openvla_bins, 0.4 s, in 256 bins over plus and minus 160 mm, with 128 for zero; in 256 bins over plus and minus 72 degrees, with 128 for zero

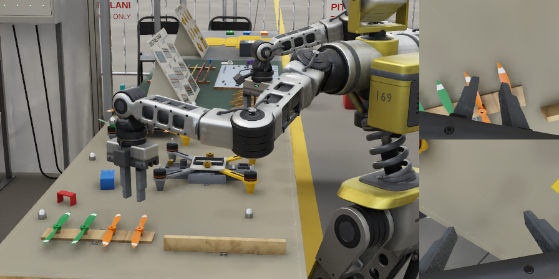R 155 -62 2076, -1 96 29, -71 -21 67, 96. L -168 121 1522, 1 96 28, 83 15 -54, 30. Base. Camera 619, 0 -96 -28

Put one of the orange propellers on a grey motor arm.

128 128 128 128 128 128 222 100 143 82 128 85 116 69 128 128 128
